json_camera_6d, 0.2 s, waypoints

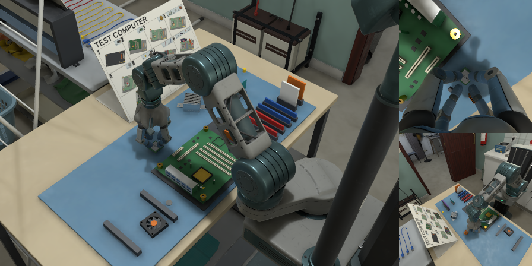R -144 21 1394, -1 70 72, -74 -49 47, 26, tips 0 -22 158, 22 0 157, 0 23 157, -22 0 158. Base. Camera 1070, 1 -70 -72
{"arm": {"position": [-0.144, 0.021, 1.394], "rotation": [-0.674, 0.527, -0.518, -0.739, -0.488, 0.465], "gripper": 0.026, "thumb": [0.000, -0.022, 0.158], "index": [0.022, 0.000, 0.157], "middle": [0.000, 0.023, 0.157], "ring": [-0.022, 0.000, 0.158]}, "base": [0.000, 0.000, 0.000]}

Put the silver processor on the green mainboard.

{"arm": {"position": [-0.144, 0.028, 1.403], "rotation": [-0.666, 0.532, -0.523, -0.746, -0.485, 0.456], "gripper": 0.026, "thumb": [0.000, -0.022, 0.158], "index": [0.022, 0.000, 0.157], "middle": [0.000, 0.022, 0.158], "ring": [-0.022, 0.000, 0.157]}, "base": [0.000, 0.000, 0.001]}
